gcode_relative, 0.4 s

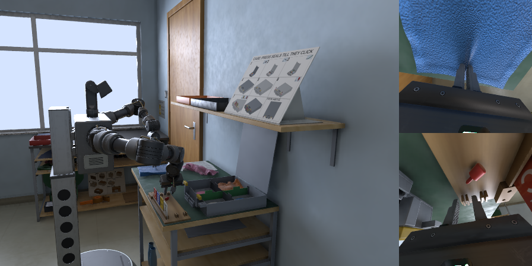R 390 -300 808, 1 54 -84, -100 2 0, 30. L 457 243 798, 0 0 -100, -100 6 0, 6. Base. Camera -53 -1699 1381, 40 90 -17, 91 -40 1

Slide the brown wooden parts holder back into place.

T1 G91 G1 X0.5 Y-0.1 Z34.8
T2 G91 G1 X0.0 Y0.0 Z0.0 A0.0 B0.0 C0.0 S7.6
